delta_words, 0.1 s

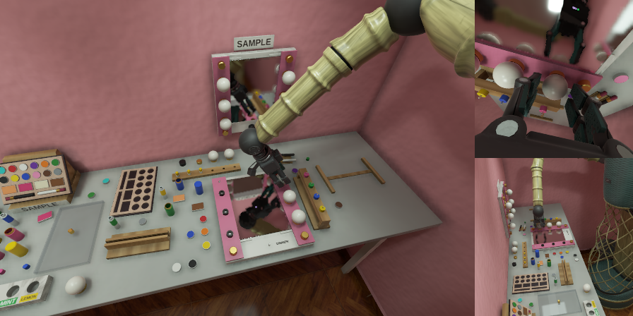R 166 657 544, 52 85 9, -17 0 98, 56. Camera 1541, 0 72 70, 100 0 0

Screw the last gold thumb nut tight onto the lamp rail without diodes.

R left 1 up 34 away 1 tipaway 0
